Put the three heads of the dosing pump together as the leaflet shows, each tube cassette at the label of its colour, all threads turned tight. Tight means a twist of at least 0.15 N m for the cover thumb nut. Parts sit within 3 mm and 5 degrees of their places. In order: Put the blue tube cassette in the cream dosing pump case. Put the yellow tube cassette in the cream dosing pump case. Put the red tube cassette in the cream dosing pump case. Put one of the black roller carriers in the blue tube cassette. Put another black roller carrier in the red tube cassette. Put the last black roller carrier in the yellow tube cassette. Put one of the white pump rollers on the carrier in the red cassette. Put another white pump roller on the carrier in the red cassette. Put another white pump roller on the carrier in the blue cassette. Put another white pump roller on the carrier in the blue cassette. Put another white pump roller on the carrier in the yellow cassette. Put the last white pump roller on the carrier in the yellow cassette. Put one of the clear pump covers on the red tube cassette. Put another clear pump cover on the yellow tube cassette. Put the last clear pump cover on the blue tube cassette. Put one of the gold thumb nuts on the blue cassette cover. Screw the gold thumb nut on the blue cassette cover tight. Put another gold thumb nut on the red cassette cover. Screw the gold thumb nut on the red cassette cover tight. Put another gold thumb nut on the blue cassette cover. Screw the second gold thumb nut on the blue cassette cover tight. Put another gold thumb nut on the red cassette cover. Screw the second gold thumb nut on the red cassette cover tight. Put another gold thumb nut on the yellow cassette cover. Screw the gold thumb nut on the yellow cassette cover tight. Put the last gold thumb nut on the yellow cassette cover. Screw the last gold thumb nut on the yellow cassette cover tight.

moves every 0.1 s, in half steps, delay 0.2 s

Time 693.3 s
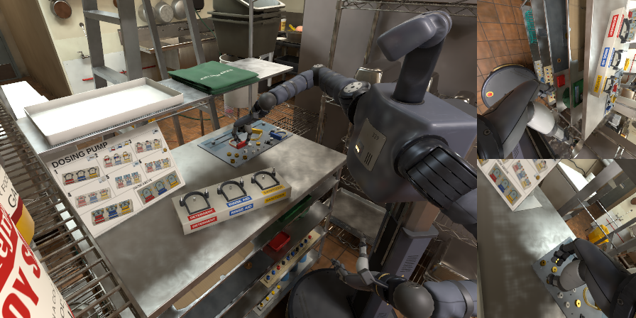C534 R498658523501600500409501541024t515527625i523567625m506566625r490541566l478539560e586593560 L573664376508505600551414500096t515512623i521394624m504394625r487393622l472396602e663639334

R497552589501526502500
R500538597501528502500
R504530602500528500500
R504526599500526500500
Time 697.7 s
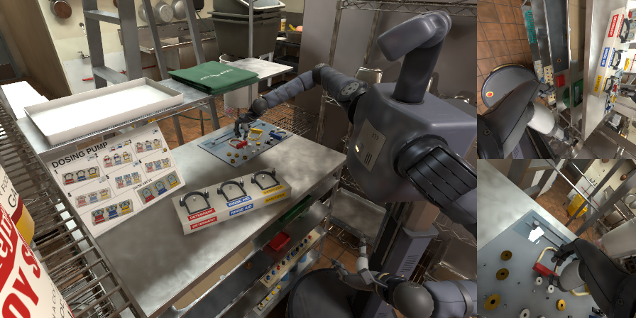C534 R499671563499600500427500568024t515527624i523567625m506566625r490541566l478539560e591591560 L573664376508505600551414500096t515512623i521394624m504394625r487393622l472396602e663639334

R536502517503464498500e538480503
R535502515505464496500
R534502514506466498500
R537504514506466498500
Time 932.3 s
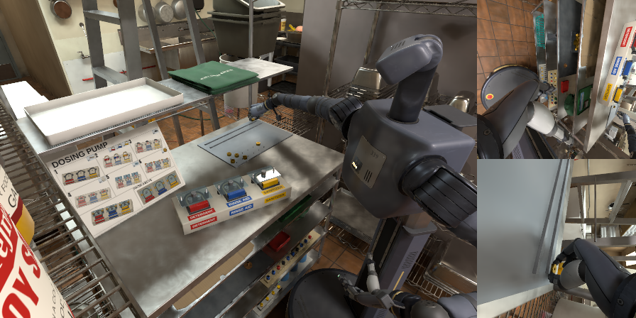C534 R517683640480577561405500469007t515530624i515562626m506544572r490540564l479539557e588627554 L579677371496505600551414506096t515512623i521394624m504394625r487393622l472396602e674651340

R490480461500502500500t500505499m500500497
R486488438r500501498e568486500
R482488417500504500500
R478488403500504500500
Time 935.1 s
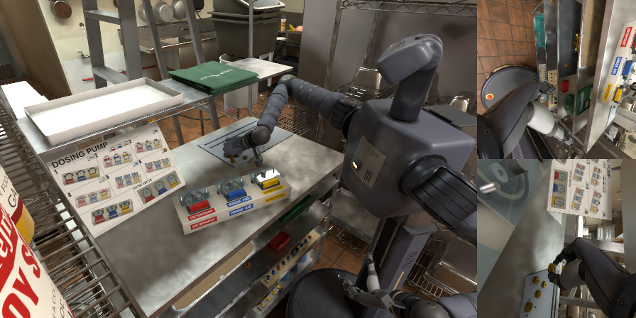C534 R485664497492576564401500488007t515531624i516562626m507545563r490543556l478542551e544598542 L579677371496505600551414506096t515512623i521394624m504394625r487393622l472396602e674651340

R476488395500504500500t500504499i501495498m500500502r500499501l501499501e415488411
R477488397500504500500m500500503r500499503l501499502e423484402
R477488397500504500500m500499503l501499503e433486398
R476488395500504500500i500495499m500499503r500500502e444492401
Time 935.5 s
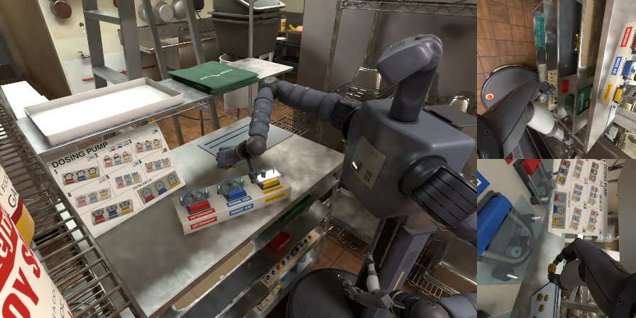C534 R480662477494576564400500491008t515530625i516562625m507545565r490542557l478541552e525595522 L579677371496505600551414506096t515512623i521394624m504394625r487393622l472396602e674651340

R478488403
R483490423498502501500
R489494451
R494498478
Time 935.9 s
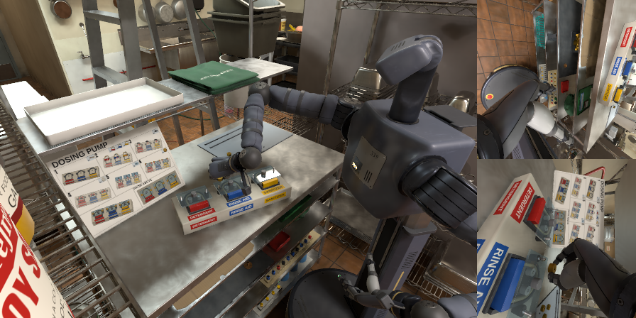C534 R475659455496577564400500494007t515530624i515563626m507543567r490542559l479541554e515594503 L579677371496505600551414506096t515512623i521394624m504394625r487393622l472396602e674652340

R500500496500500500500
hold
hold
hold
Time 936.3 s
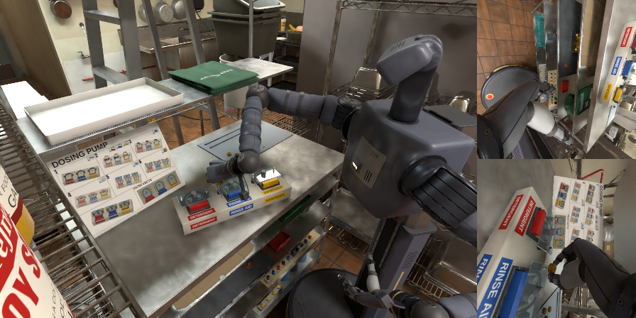C534 R475659454496577564400500494007t515530624i515563626m507543567r490542559l479541554e514595500 L579677371496505600551414506096t515512623i521394624m504394625r487393622l472396602e674651340

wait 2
R499506503506500501500
R499510503509502504500
R501512502507502503500
R500512500503500501500
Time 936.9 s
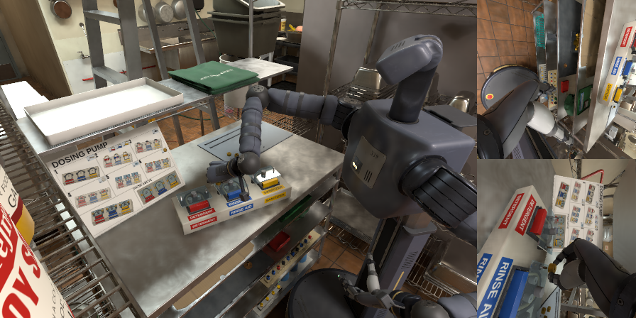C534 R475661454495574567400499495007t515530624i515563626m507543567r490542559l479541554e513596498 L579677371496505600551414506096t515512623i521394624m504394625r487393622l472396602e674651340

R500510500
R500510500
Ri501493498r500499501l500499501
Rt501506499i501492498
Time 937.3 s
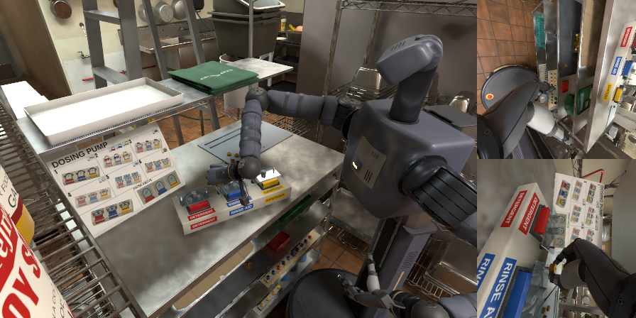C534 R475663455495573568400499494007t514531624i515563626m507543567r490542560l479541554e513597497 L579677371496505600551414506096t515512623i521394624m504394625r487393622l472396602e674651340

Rt501505499i501494498l501500500
Rt502506498i501493498m500501499r500501499
Rt502505499i501496499
R500502500
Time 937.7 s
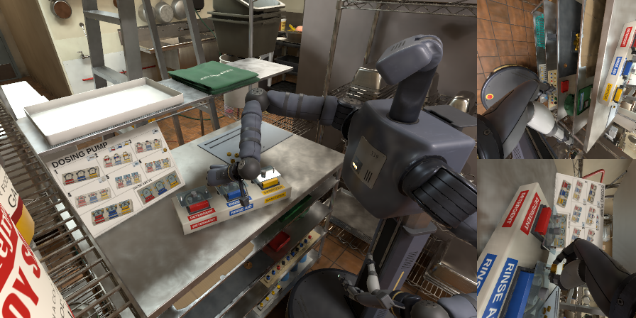C534 R475663454495573568400499494007t514530624i515562625m507544567r490541560l479540554e513597497 L579677371496505600551414506096t515512623i521394624m504394625r487393622l472396602e674652340

R500504500m500500501
R500506500t500505499r500499501
R500506500
hold
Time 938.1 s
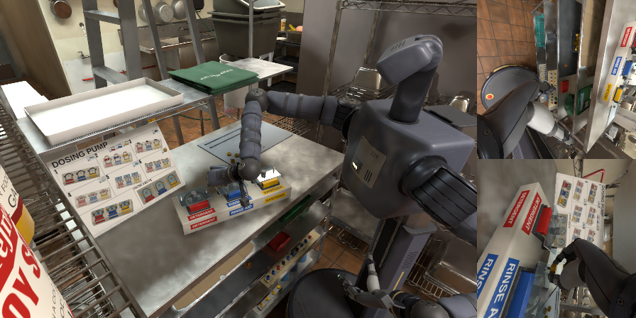C534 R475664454495573568400499494008t515530625i516562625m507544567r490541560l479541554e513598497 L579677371496505600551414506096t515512623i521394624m504394625r487393622l472396602e674651340

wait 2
Rt500503499i500498499
Rt500499500i500499500
Rt500498500i500502500
Rt500497500i500503500
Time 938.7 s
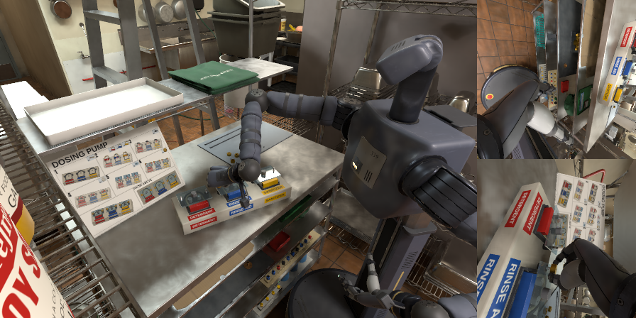C534 R475664454495573568400499494008t515530624i516562625m507544568r490541560l479541554e513598497 L579677371496505600551414506096t515512623i521394624m504394625r487393622l472396602e674651340

Rt500497500i500504500
Rt500496500i499505500m500500502r500500501l500499501
Rr500500502l500499502
Rt500499500r500499503
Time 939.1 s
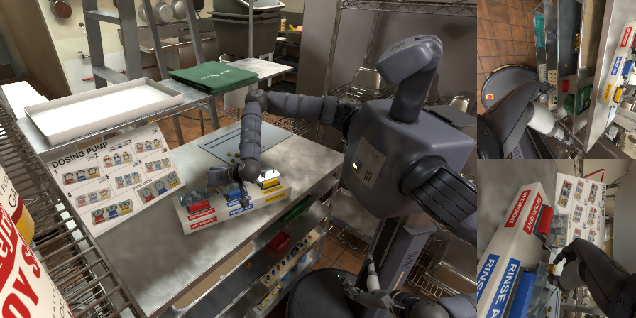C534 R475664454495573568400499494013t515526625i516566625m507544568r490541561l479541554e513598497 L579677371496505600551414506096t515512623i521394624m504394625r487393622l472396602e674651340

Ri500501500m499500502r500499503l500500502
Rr500500502l500500502
R500500500500506500500m500500502r500500502
R498498501498516501500m500500502r500500502l500500502
R498496501493522500500m500500502e498502492
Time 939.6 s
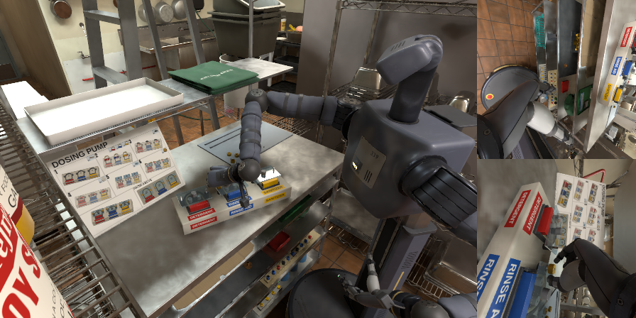C534 R475664454496573568400499495017t515525625i515569625m506544571r490540564l479540558e513598497 L579677371496505600551414506096t515512623i521394624m504394625r487393622l472396602e674651340

R498496504482524502500m500500502
R499496506476524503500
R499496506473524502500m500500502
R499494506473524505500m500500501
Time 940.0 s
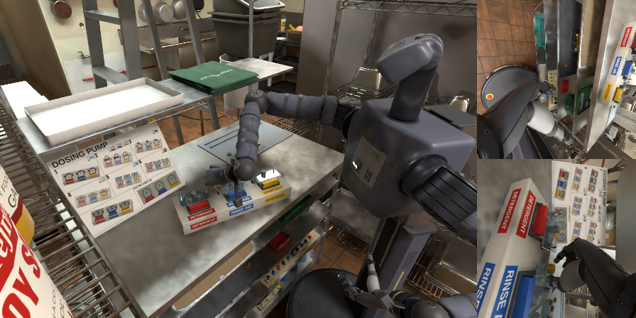C534 R475664455506579561401498512017t515525625i515569625m506544573r490540566l478540559e513599498 L579677371496505600551414506096t515512623i521394624m504394625r487393622l472396602e674651340

R499494506474524507500
R500496504474522507500
R500496504474522507500e511504529
R500496504473524510500
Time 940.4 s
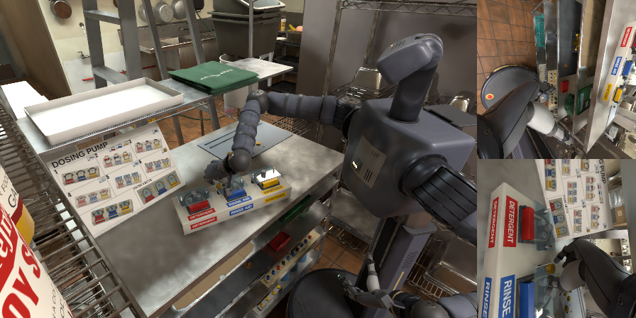C534 R475663455512590542404499530016t515525625i515569625m506544574r490540566l478540559e515601504 L579677371496505600551414506096t515512623i521394624m504394625r487393622l472396602e674651340

R500496504474524511500
R501496506477524512500
R501496506477524512500
R502498503477524512500
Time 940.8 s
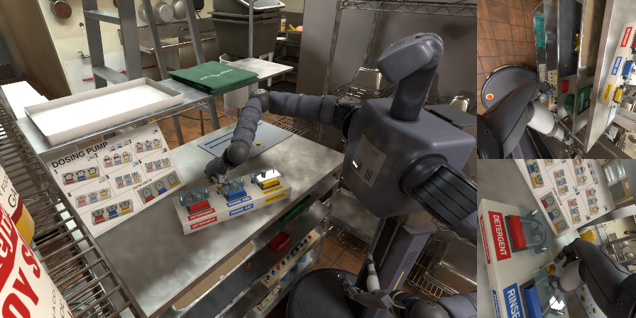C534 R475662455509598519413499548016t515525625i515569625m506544574r490540566l478540559e517603510 L579677371496505600551414506096t515512623i521394624m504394625r487393622l472396602e674651340

R502498503476524515500
R502498503482524513500e509504518
R502496503491524508500
R500496500498518504500
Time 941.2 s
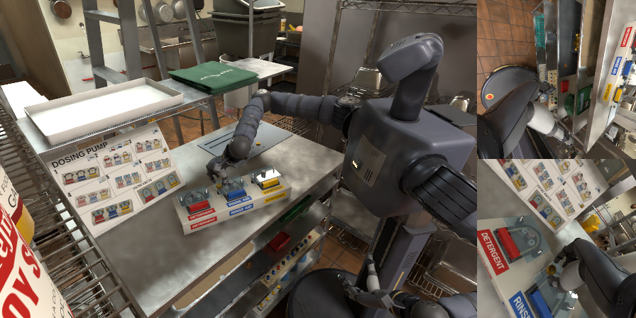C534 R475662455502600502421500562016t515525625i515569625m506544574r490540566l478540559e520605515 L579677371496505600551414506096t515512623i521394624m504394625r487393622l472396602e674651340

R501500497500508500500
hold
hold
hold
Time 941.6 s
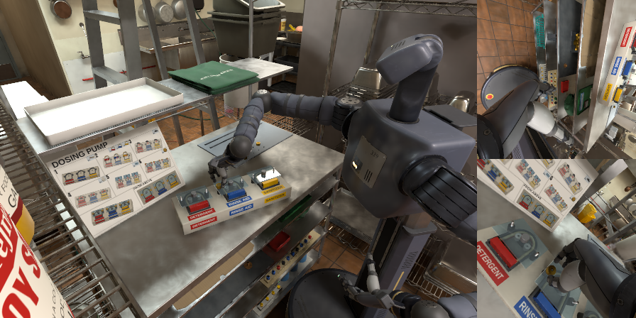C534 R475662455500600500428500570016t515525625i515569625m506544574r490540566l478540559e519605514 L579677371496505600551414506096t515512623i521394624m504394625r487393622l472396602e674651340

Rt500499500i500502500m500500501
Rt500491502i501511502m499501510
Rt500478502i502523502m498511533
Rt501470499i504526500m498538546
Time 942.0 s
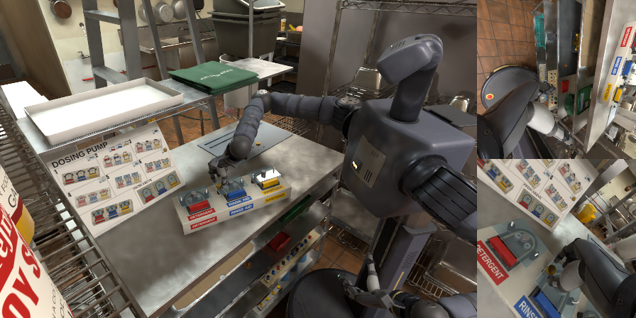C534 R475662455500600500428500570020t514522625i516573626m506544577r490540566l478540559e519605514 L579677371496505600551414506096t515512623i521394624m504394625r487393622l472396602e674651340

Rt501473496i506521497m499559537
Ri506515497m502544517
Rt500492498m502525502
Ri502504499m502511500
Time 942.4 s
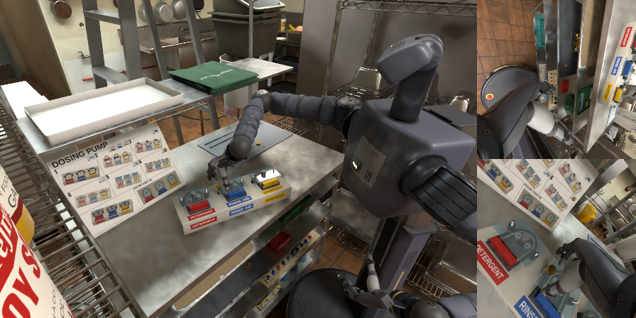C534 R475662455500600500428500570087t515493624i521600626m504589625r490540566l478540559e519605514 L579677371496505600551414506096t515512623i521394624m504394625r487393622l472396602e674651340

hold
Rt500511501i500491501m500492500
Rt500517501i500485501
Rt500515501i500486501m500489500
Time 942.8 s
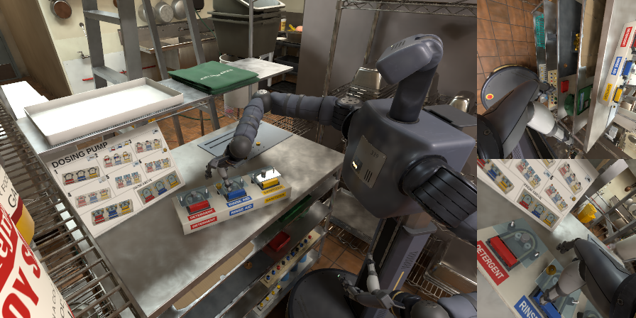C534 R475662455500600500428500570096t515488623i524605624m507606626r490540566l478540559e519605514 L579677371496505600551414506096t515512623i521394624m504394625r487393622l472396602e674651340

Rt500513500i500488500m500488500
Rt500513500i500488500m500488500
Rt500513500i500489500m500488500
Rt500511500i500489500m500488500
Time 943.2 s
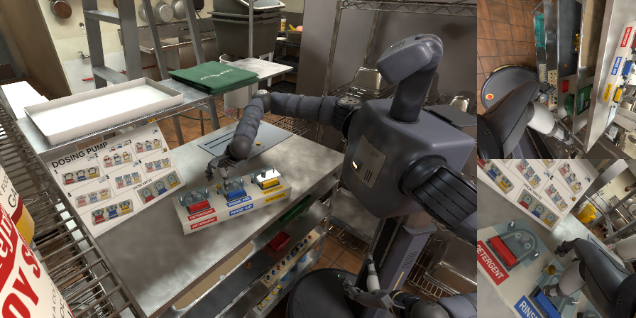C534 R475662455500600500428500570061t515510624i523585626m506587625r490540566l478540559e519605514 L579677371496505600551414506096t515512623i521394624m504394625r487393622l472396602e674651340

Rt500509500i500488500m500488500
Rt500507500i500495500m500489500
Rt500502500i500495500m500495500
Rt500503500m500497500
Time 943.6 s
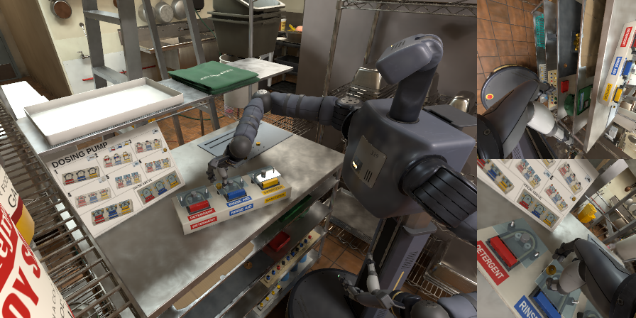C534 R475662455500600500428500570034t515522624i523571626m506572626r490540566l478540559e519605514 L579677371496505600551414506096t515512623i521394624m504394625r487393622l472396602e674651340

Ri500496499m500498499
Rt499500500i500499500m500499500
Rt500501500
hold
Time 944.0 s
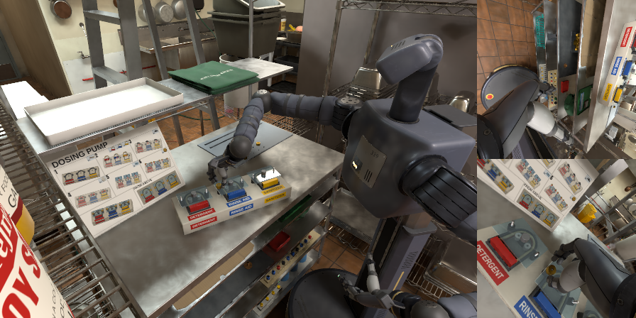C534 R475662455500600500428500570029t515525624i523569626m506569625r490540566l478540559e519605514 L579677371496505600551414506096t515512623i521394624m504394625r487393622l472396602e674651340

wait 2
R501504502
R501510502
R500512500
R498510497
R495506473
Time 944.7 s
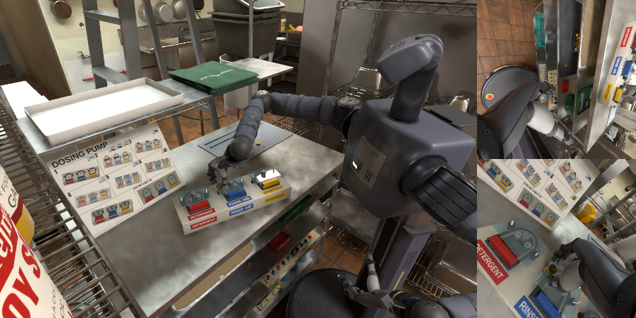C534 R475663455500600500428500570029t515525624i523569626m506569625r490540566l478540559e519606514 L579677371496505600551414506096t515512623i521394624m504394625r487393622l472396602e674651340

R497504457
R526500493e500496500
R551500544m500497499
R525500567m499492498
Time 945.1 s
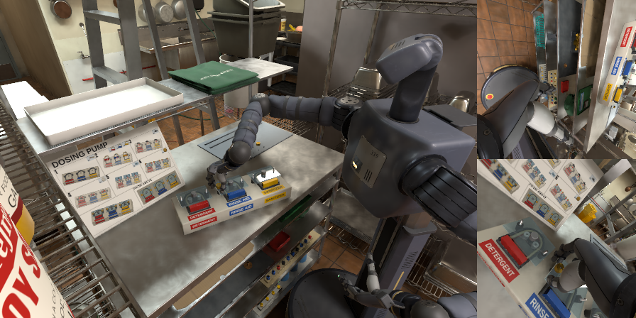C534 R476664451500600500428500570032t515525624i523569626m507576627r490540566l478540559e518606510 L579677371496505600551414506096t515512623i521394624m504394625r487393622l472396602e674651340

R481500556
R443498500m500499500
R434500446m500501500
R475500429e467500436
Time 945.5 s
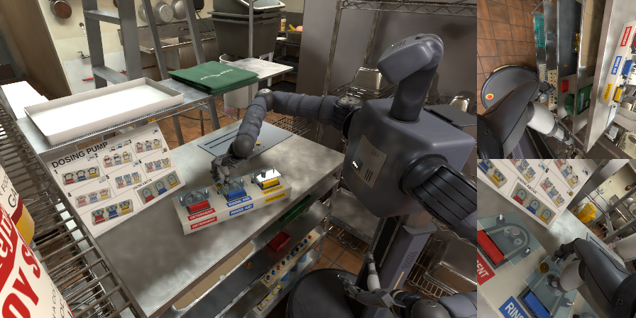C534 R473664459501600500428501570032t506521624i523569626m506568625r490540566l478540559e521606517 L580677372496505600551414507096t515512623i521394624m504394625r487393622l472396602e674651340

R522498444t510509500e482496464
R559502501t503503500
R564498555
R528500572m499494499
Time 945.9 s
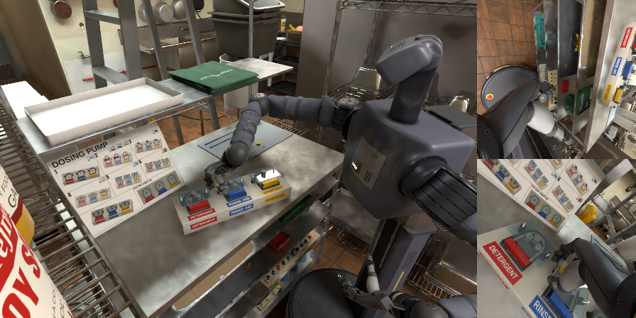C534 R475664450499600500428499569031t514525624i523569626m507575626r490540566l478540559e517606510 L579677370496505600551414506096t515512623i521394624m504394625r487393622l472396602e674651340

R481500554m500495499
R442500498m500499500
R434502446e466498437
R476500430e467498436
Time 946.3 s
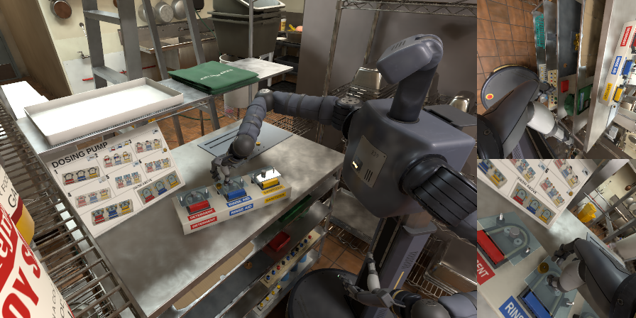C534 R473664459501600500428501570033t506521624i523569626m506569625r490540566l478540559e521606517 L580677372496505600551414507096t515512623i521394624m504394625r487393622l472396602e674651340

R521498447t509509500e482498464
R558502502t503503500
R566498554t501501500
R529500571
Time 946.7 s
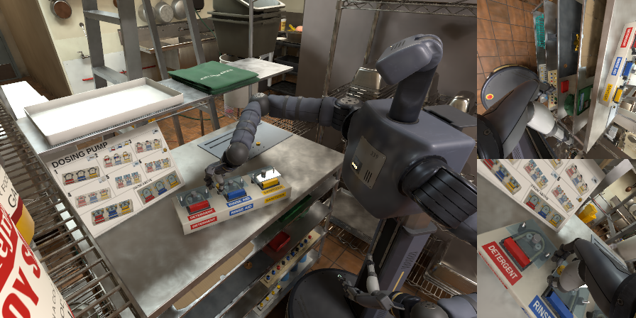C534 R477664452499600500428499570032t515525625i524570626m507575627r490540566l478540559e517606510 L579677371496505600551414506096t515512623i521394624m504394625r487393622l472396602e674651340

R479500553m499496499
R440498497m500499500
R434500446
R476502430e467500436
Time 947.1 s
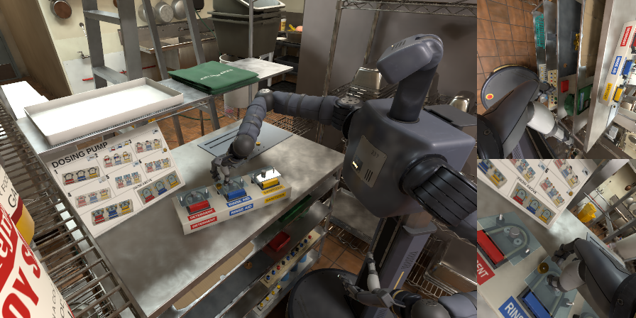C534 R472664459501600500428500570031t504522624i523569626m506569625r490540566l478540559e521606517 L580677372496505600551414507096t515512623i521394624m504394625r487393622l472396602e674651340

R521500442e481494462
R557502500t505504500
R565498552t501501500
R529500571
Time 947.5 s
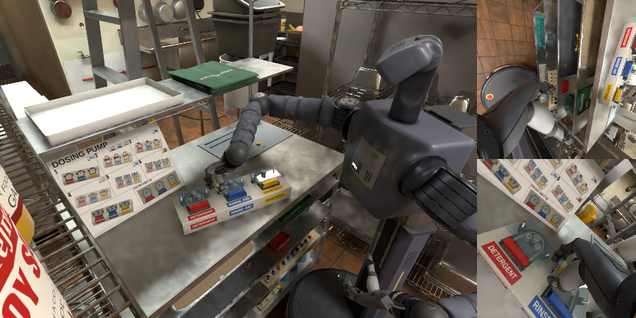C534 R475664450499600500428499569032t515525625i523569626m508574627r490540566l478540559e517606510 L579677370496505600551414506096t515512623i521394624m504394625r487393622l472396602e674652340

R481500554i499495499m499496499
R441500496
R433500445
R476500430m500501500e467496436
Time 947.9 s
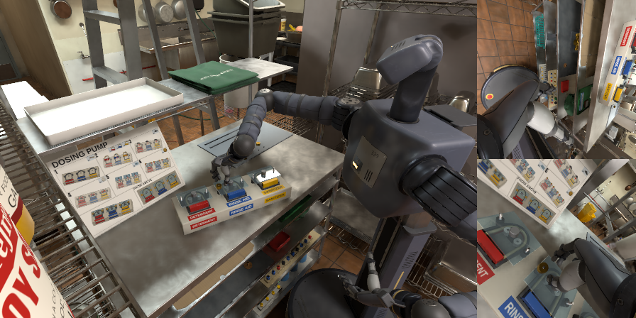C534 R474664460500600500428500570029t512524625i524569625m506569625r490540566l478540559e521606517 L580677372496505600551414507096t515512623i521394624m504394625r487393622l472396602e674652340

R521498447t509509499e484498466
R558500502t503503499e508502516
R566500554t501500500e529500559
R529502571t500499500m499494498
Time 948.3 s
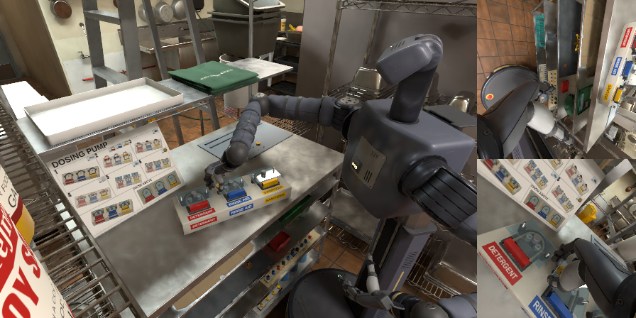C534 R475664450499600500428499570031t515526624i524569625m507575627r490540566l478540559e517606510 L579677371496505600551414506096t515512623i521394624m504394625r487393622l472396602e674651340

R479500553m500496499
R440498497
R434500446
R476500430
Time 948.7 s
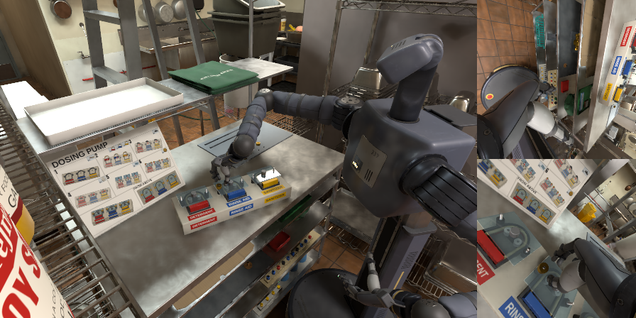C534 R474664460500600500428500570030t511524624i524569625m506569625r490540566l478540559e521606517 L580677372496505600551414507096t515512623i521394624m504394625r487393622l472396602e674651340

R521498447t509509500e482496464
R559502501t503504500
R570498549t501501500
R553502548
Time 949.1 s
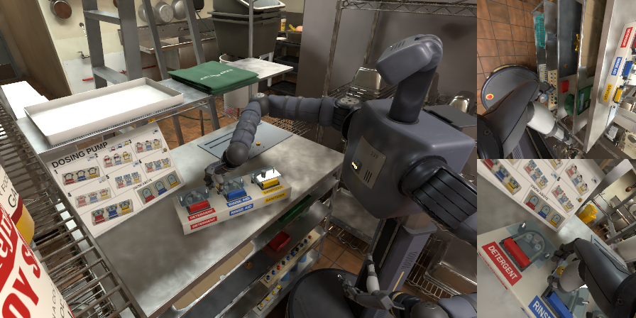C534 R475664450499600500428499570031t514525624i524569625m508574627r490540566l478540559e517606510 L579677371496505600551414506096t515512623i521394624m504394625r487393622l472396602e674651340

R526502519
Ri499496499
Ri500499500
hold
